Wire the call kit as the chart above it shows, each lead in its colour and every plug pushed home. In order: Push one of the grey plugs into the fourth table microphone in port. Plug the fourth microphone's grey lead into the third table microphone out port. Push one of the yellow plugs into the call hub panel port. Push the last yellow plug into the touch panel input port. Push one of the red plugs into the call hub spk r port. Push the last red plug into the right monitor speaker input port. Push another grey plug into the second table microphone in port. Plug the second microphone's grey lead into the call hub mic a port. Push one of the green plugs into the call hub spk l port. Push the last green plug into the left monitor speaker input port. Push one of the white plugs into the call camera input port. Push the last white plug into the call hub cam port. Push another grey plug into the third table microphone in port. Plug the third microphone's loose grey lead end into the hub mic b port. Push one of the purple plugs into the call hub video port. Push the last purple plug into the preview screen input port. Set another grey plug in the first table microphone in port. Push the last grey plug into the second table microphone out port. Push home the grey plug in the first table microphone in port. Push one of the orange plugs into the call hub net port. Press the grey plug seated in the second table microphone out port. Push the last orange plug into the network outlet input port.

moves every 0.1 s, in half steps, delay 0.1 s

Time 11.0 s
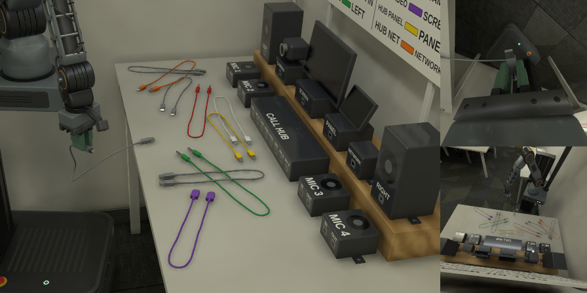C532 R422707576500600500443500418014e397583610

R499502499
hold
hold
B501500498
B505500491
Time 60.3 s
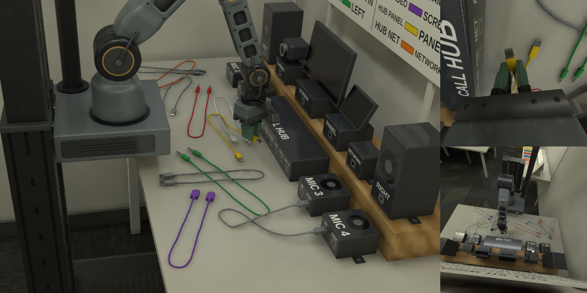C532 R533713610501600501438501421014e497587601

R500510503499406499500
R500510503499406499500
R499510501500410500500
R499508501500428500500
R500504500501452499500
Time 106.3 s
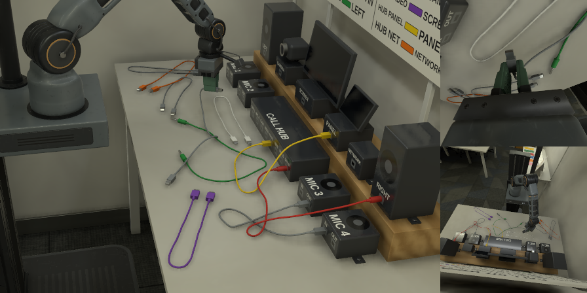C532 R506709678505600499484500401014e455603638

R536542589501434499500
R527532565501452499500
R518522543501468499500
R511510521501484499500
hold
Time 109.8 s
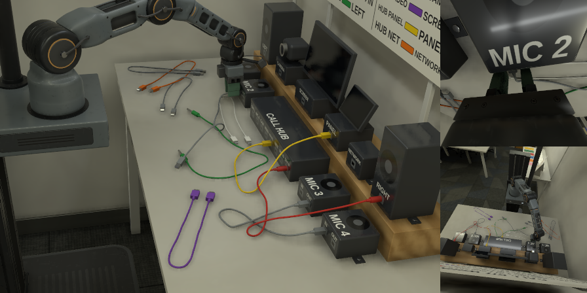C532 R522720696506600502524500403025e463631646

R497478500
R494456497
R482438487500504500500
R472436472499514501503
R469444445500534503500
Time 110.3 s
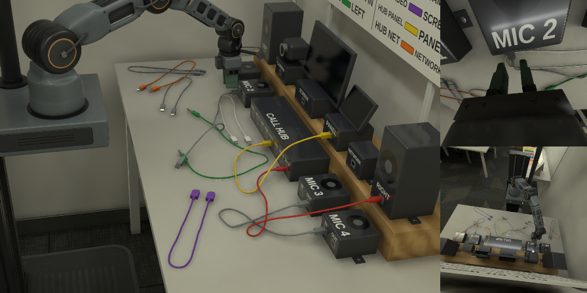C532 R518708692506600501517500401025e460619644

R470456417500552506500
R468464393500568506500
R461468382500576506500
R458480376500582506500
R460492375500582506500
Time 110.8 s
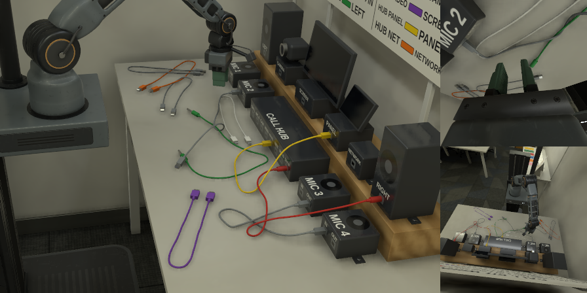C532 R508700664502600500454501411028e455596630

R460504375500584503500
R460512375499584501500
R461516376499582501500
R461518376500582500500
R460518375500582500500
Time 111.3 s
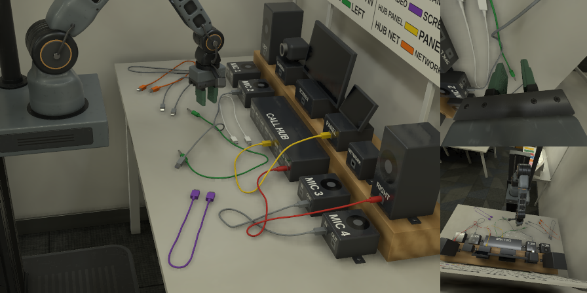C532 R498703631500600500406500467028e452586615

R461516376500580500500
R463516377500580500500
R461516379500580500500
R465516387499576501500
R468514398499568501500
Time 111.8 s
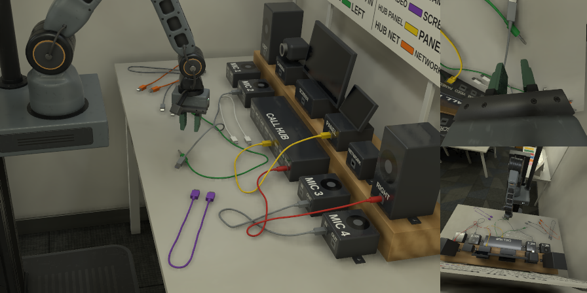C532 R489707602500600501405500530028e451582599

R476512422500550500500
R486508450500532500500
R495504476499516501500
R500502492
hold
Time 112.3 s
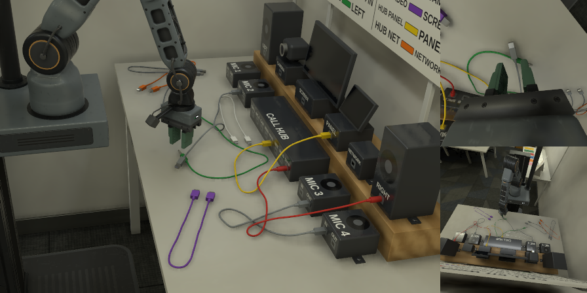C532 R486709590500600501417499555028e451582592

hold
R497518494499496499497
R495540490499492499500
R494554489500492500500
R495556490500494500500
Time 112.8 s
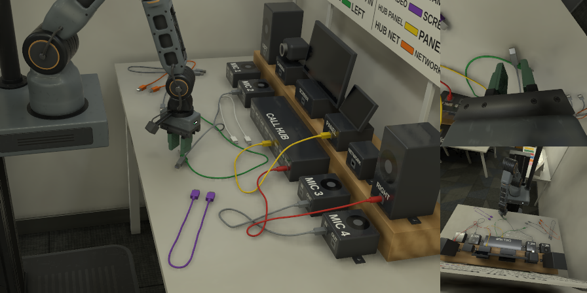C532 R485716589500600500414500552025e456587591

R497552494501496499500
R501544501
R508526512
R512510522
R516502528
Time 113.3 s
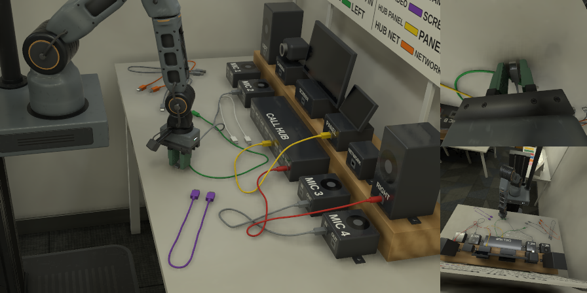C532 R486725591501600501413500550025e463594591

R514502526
R509500517
hold
hold
R500500500500500500475
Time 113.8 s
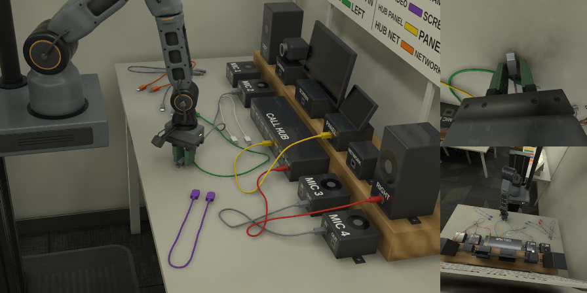C532 R488725594501600501413500550025e463594594

hold
hold
hold
hold
hold
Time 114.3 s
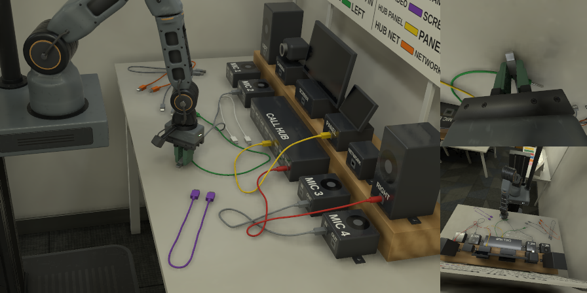C532 R488725594501600501413500550014e463594594

hold
hold
R500478500
R500454500499498501500
R500436500500492500500
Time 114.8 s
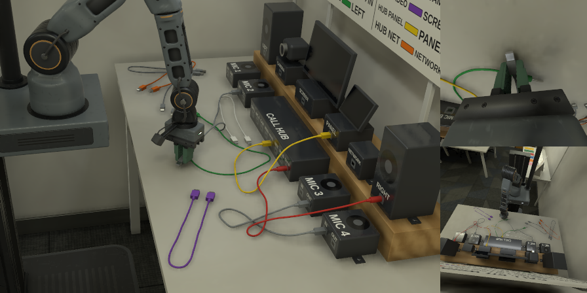C532 R488720594500600500413500550014e460591594

R500436503500482500500
R503454503500458500500
R503476506499432501500
R505486507499412501500
R507486507500404500500
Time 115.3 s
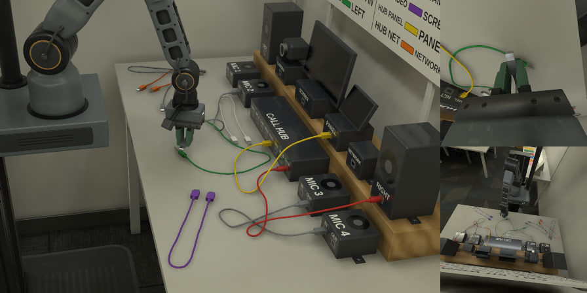C532 R489710595500600500400500506014e452583595

R506488505500402500500
R505488507501400501500
R506488508501400501500
R508486510500400500500
R509488511500402500500
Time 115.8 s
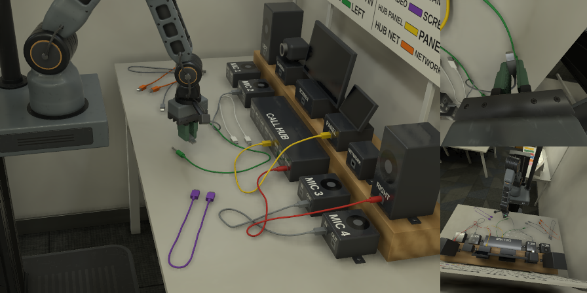C532 R490706597500600500440500420014e450582596

R512492516499408499500
R532502539498426496500
R553514567497446492500
R570522587497460489500
R579526598499466486500
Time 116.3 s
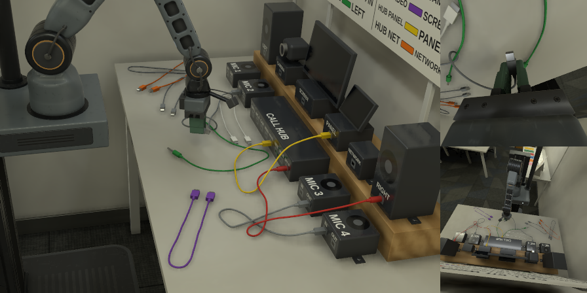C532 R500708610505600498488499401014e455586604

R582526603501468484500
R582528603502468486500
R580528605502470486500
R574526597502472486500
R560518576502478489500
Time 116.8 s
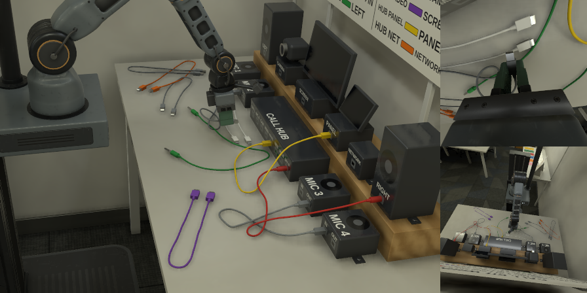C532 R521715637517598502517499401014e464599617

R542512552502484491500
R523506526
hold
hold
hold
R506502500498500511500
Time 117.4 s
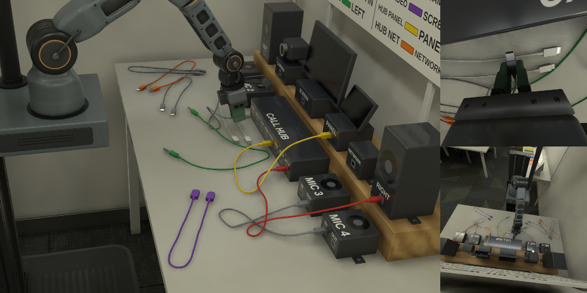C532 R526717644521598504523499403014e465603621

R509506502496500526500
R511510502493500534500
R511510502492500536500
R514506502492500533500
R519504503493500526500
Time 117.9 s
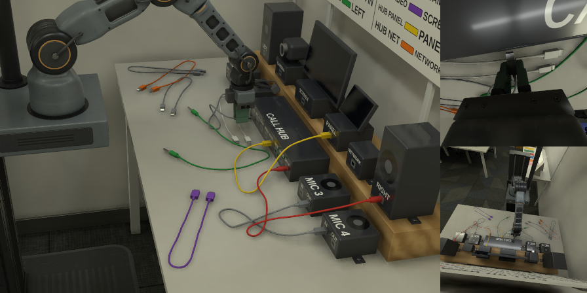C532 R529718645494600499524500403014e472615622

R520504505497500516500
R517502505
R516500503
R514500502
hold
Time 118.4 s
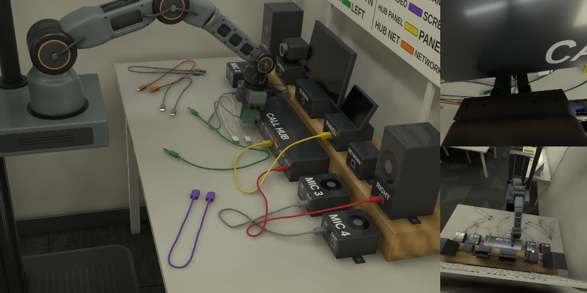C532 R533719646486599497524500403014e474623622

hold
R500502500
R490502496501500496500
R483502495501500496500
R480500495500500494500
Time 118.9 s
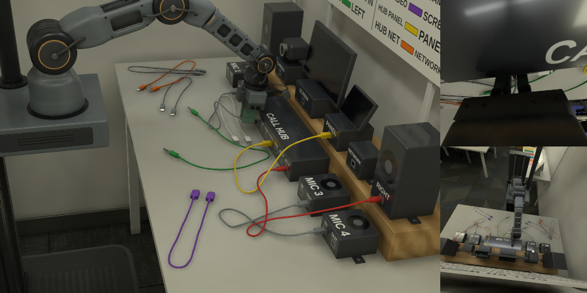C532 R531719645487599497524501403014e474620622

R490500499501500490500
R499502499504500487500
R503502500505500486500
R503502500505500483500
R504500501505500483500
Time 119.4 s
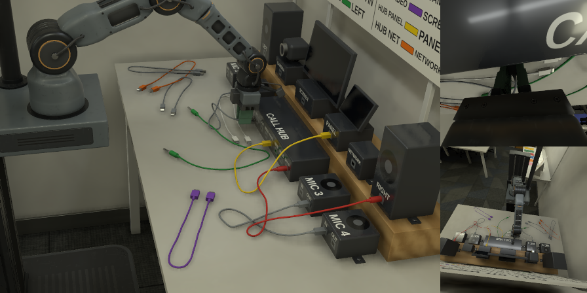C532 R530719645499600500524500403014e471614621

R504500501503500484500
R504502501503500484500
R501502501505500483500
R503502500505500483500
R504500501503500484500
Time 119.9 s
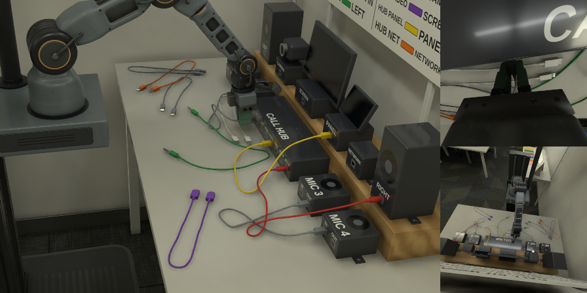C532 R531720645513599504524500403014e469610621

R506502503502500489500
R509502502502500491500
R511500502
R514500502
hold
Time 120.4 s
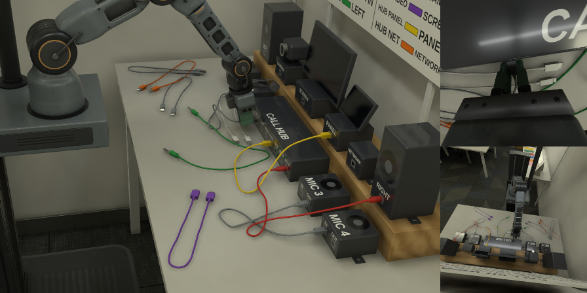C532 R533720645520598505524500403014e469610621

hold
hold
R511498502501500496500
R520500505501500493500
R522502506502500491500
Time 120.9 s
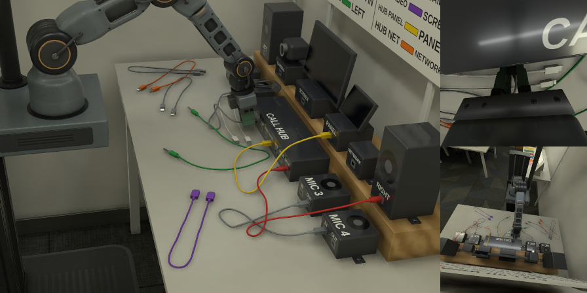C532 R535721646521598505524500403014e470611621

R523502505
R517500502499500504500
R517496502495500514500
R519496503498500511500
hold
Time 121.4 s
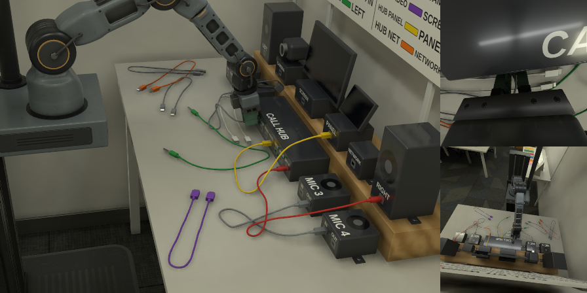C532 R536721646516599504523500403014e471614622

hold
R510498501501498493500
R501498499502498489510
R499498499502500489508
R499496499
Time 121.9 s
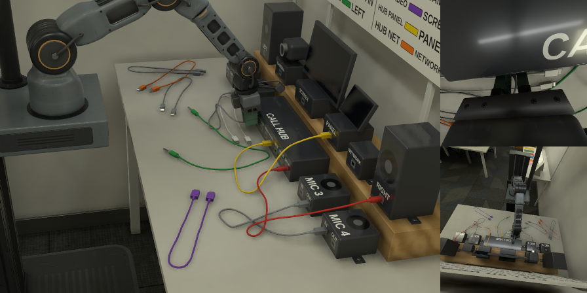C532 R536721646519598505524500403014e470612621

hold
hold
hold
R499500501499500501500
R497500500498500509500
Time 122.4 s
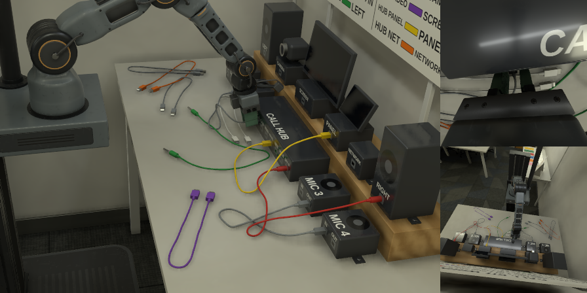C532 R536720646520598505524500403022e470612621

R494502500497500516500
R491504498497500519500
R491502498497500519500
R493500496495500517500
R493502496495500517500
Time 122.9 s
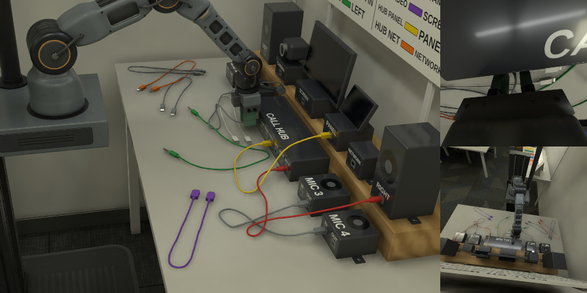C532 R534721646505600502524500403022e472615622

hold
R499500499499500504500
R500500500
R500500500500500500478
hold
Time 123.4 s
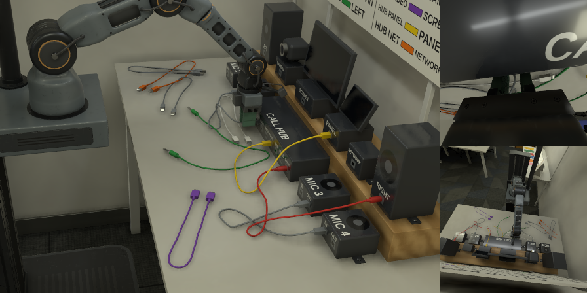C532 R533721645500600500524500403022e472617622

hold
hold
hold
hold
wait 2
R503502500500500497500
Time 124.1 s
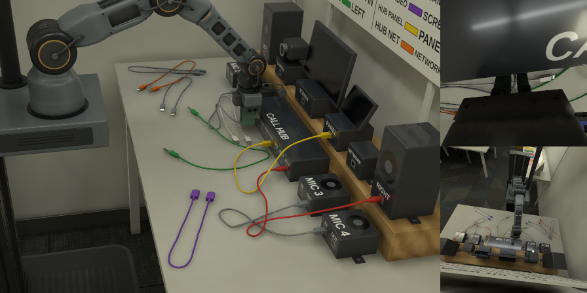C532 R533721645501600501524500403014e472617622

R504502501501500496500
R510502501501500493500
R514502502
R516498503499500504500
R517494502497500516500
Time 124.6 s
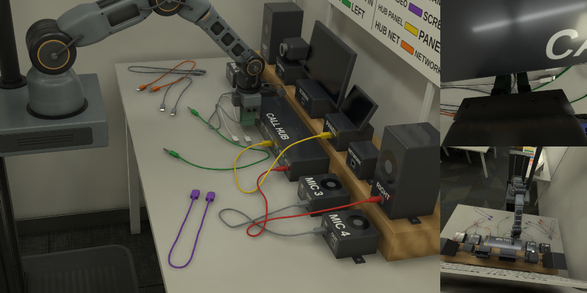C532 R533721645499600500523500403014e472618622

R516494503498500511500
hold
hold
R510500501502500491500
R501502499504500487511
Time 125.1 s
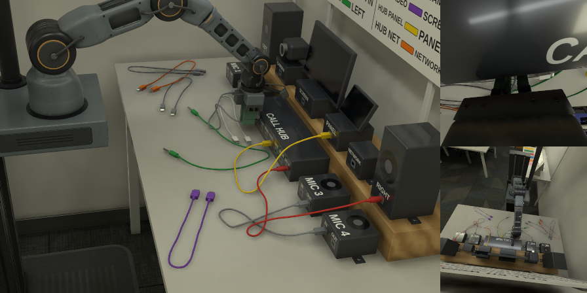C532 R533720646495600499524500403014e473619622

R499502499502500489500
hold
hold
hold
hold
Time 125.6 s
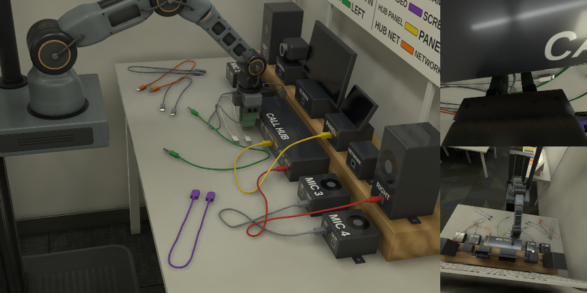C532 R533721645500600500523500403025e472617622

R499496501
R497480500
R494460500500498500500
R484442499500494500500
R472440499500488500500
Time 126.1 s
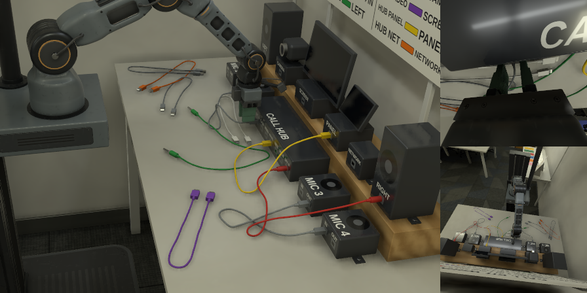C532 R531713645501600500525500403025e470611621

R463458505500468500500
R457482515499446501500
R450496525499424501500
R445500528500412500500
R442502528501408501500
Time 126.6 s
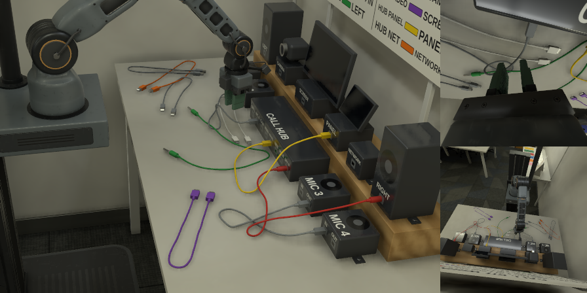C532 R519708649501600500570500429025e463601623

R442502531500406503500
R441500533500406500500
R439500531500406500500
R441500530500408500500
R443502530500408500500
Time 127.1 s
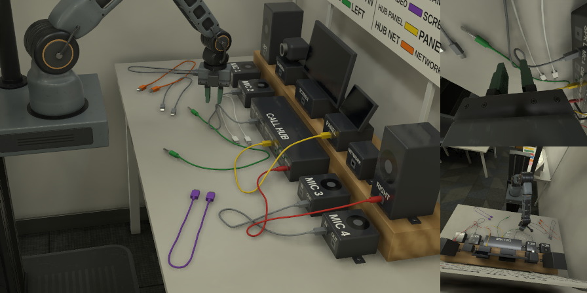C532 R504708657500600500600499505025e456596627

R445502528499412501500
R449502527500420503500
R463500520501438501500
R475500513500458500500
R486500506500478500500
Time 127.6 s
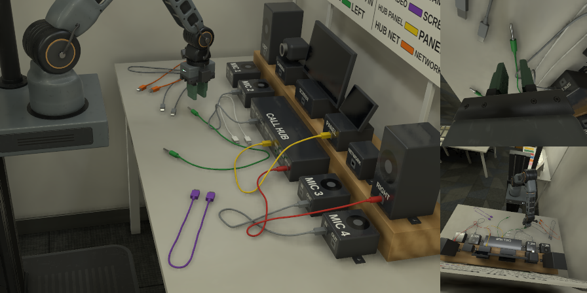C532 R493709663500600500577500563025e451593631

hold
hold
hold
R506518500500510500500
R510538498500518500500
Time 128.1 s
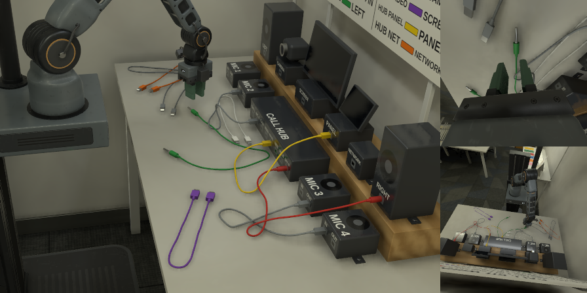C532 R492710664500600500577500564025e451594631

R511560497500522500500
R510566498500520500500
R506560500500512500500
R503544500
R500522500
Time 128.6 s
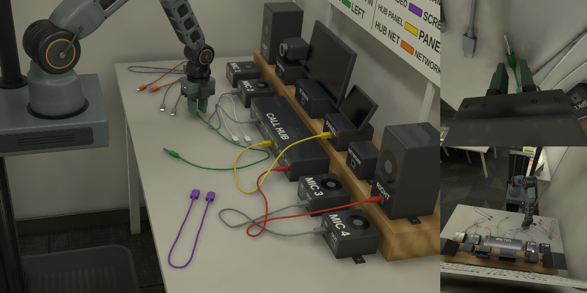C532 R494725663500600500585500553025e457604635

R500508500
R500500500
R499500499500500500475
hold
hold
hold
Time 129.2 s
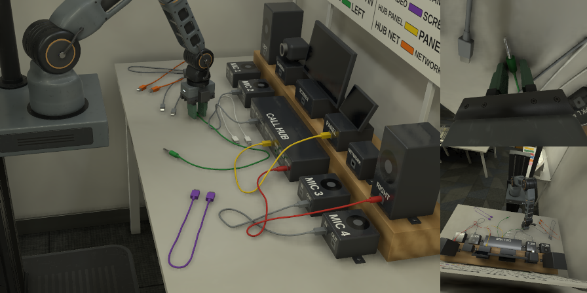C532 R494725663500600500585500553021e458604636

hold
hold
hold
hold
hold
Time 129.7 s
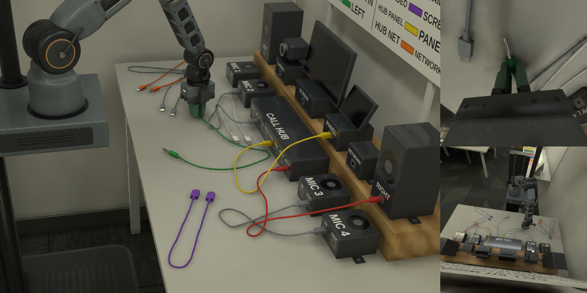C532 R494725663500600500585500553012e458604636

hold
R501476501
R501452501
R503438500500506500500
R507438495500516500500
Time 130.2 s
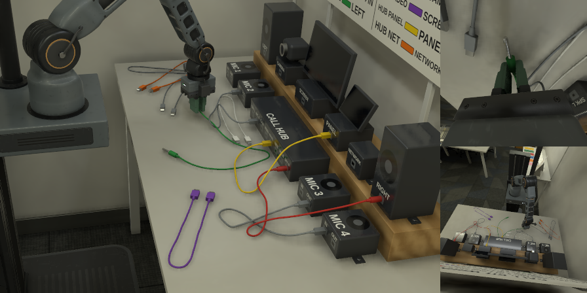C532 R494717663500600501585500552012e455599633

R518460492500538500500
R528488487499562501500
R537504485499584501500
R543508482499594499500
R544508481499598499500
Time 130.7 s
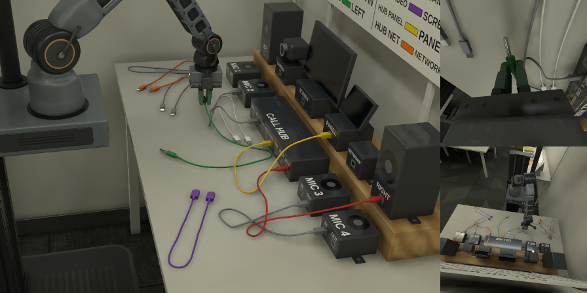C532 R503713660500600500599500487012e457599630

R544510481499600499500
R543510482500600500500
R543508482500600500500
R542508481499598499500
R540508482499592499500
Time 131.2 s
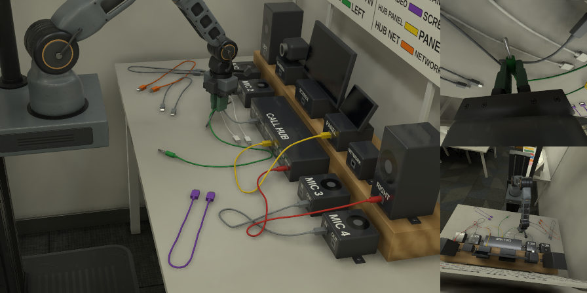C532 R513715655499600500559500419012e463604628

R531506487499572499500
R521504492501550499500
R510502495501524499500
R504500498500508500500
hold
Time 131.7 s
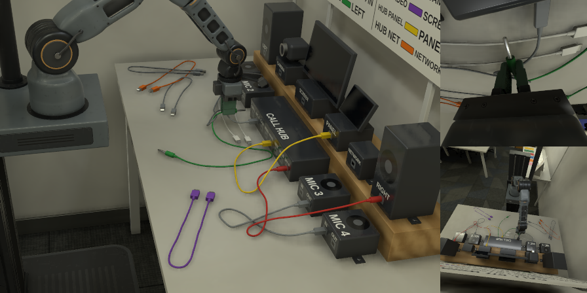C532 R518716653500600500524500403012e465607626

hold
R513514504
R526528507
R532524507
R529510507
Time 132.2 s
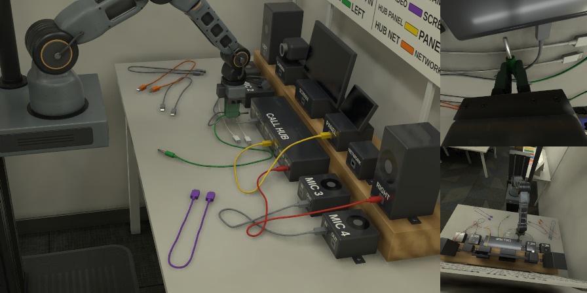C532 R523720655499600500524500403012e468612627

R523500505
R519500503
R511500502
hold
hold
